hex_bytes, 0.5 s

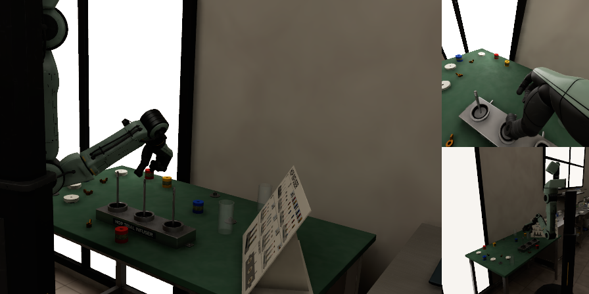R -232 464 1550, -36 92 17, 43 0 90, 35, tips 21 19 135, 21 93 137, 8 52 89, -13 48 79. Base. Camera 660, 1 23 97, 100 -5 0

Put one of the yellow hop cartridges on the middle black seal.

A38D1982F7317EA9FCB17800800800800800800800800800800800800800800800
